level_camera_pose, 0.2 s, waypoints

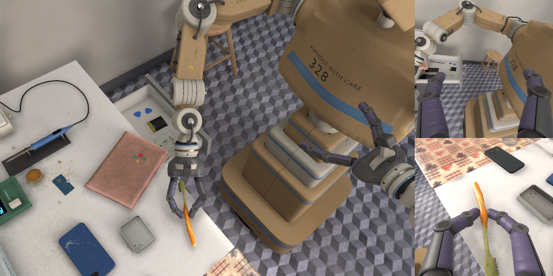R -7 792 264, 2 60 -80, -100 1 -2, 8, tips 0 -14 146, 0 11 146. L 294 528 362, -39 31 87, 82 -30 48, 126, tips 0 75 146, 0 -74 147. Camera 1097, 5 85 52, 100 -6 0
R498698316502560420400501498008t500500500i500500500 L574632340461531587582470548126t500500500i500500500

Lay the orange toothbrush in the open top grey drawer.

R501692324498561420400504506000t500506498i500493498 L574632341461531587582470548126
